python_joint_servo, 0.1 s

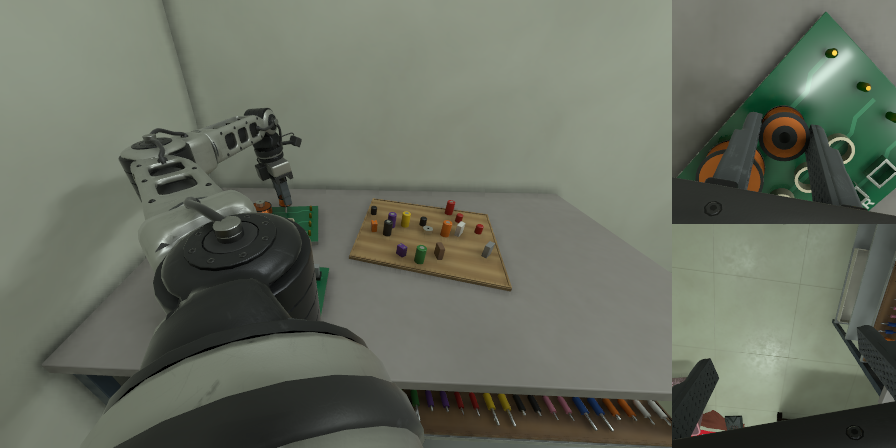R joints 158 36 -122 91 -39 104 -134, 353 -196 374, 0 0 -100, 0 100 0, 110. L joints 93 115 -90 61 -86 84 -39, 132 753 64, 16 4 -99, 26 -97 0, 35. Torso joints 314. Base. Head 72 33. Camera 68 85 406, 26 79 -55, 95 -31 0
right.servo_j([2.763, 0.634, -2.134, 1.594, -0.676, 1.824, -2.341])
right.gripper.move(0.110)
left.servo_j([1.622, 2.005, -1.572, 1.072, -1.505, 1.467, -0.675])
left.gripper.move(0.035)
torso.move(0.314)
base.move(0.000, 0.000, 0.000)
head.move(1.256, 0.582)

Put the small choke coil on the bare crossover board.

right.servo_j([2.763, 0.636, -2.135, 1.598, -0.677, 1.821, -2.340])
left.servo_j([1.671, 2.006, -1.594, 1.071, -1.533, 1.476, -0.675])
left.gripper.move(0.025)
torso.move(0.315)
